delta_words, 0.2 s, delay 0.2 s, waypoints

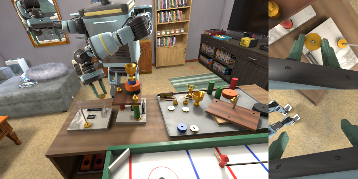R -518 100 800, 19 97 -18, -66 -1 -75, 110. L -208 351 562, 32 87 -37, -75 0 -66, 34. Base. Camera 1301, -5 52 85, 100 10 0

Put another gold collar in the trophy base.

R near 1 tipaway 0 L down 49 close 2 B500500500
